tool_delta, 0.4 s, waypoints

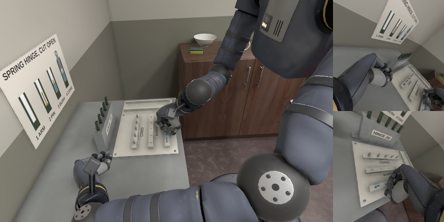R -12 482 544, -1 100 0, -77 0 64, 0, tips 17 40 105, 19 52 106, 7 43 68, -10 41 60, -21 40 55. L -183 431 396, 31 34 89, 94 0 -33, 0, tips 14 -39 123, 22 -48 125, 4 -49 125, -12 -51 122, -28 -53 110. Base. Camera 499, -2 58 81, 100 3 0

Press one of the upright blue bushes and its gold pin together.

R499501507500499500500t500503501i500498501m500500500r500500500l500500500 L499499501500500500500t501497500i501498500m500500499r500500500l500500500 B500500500
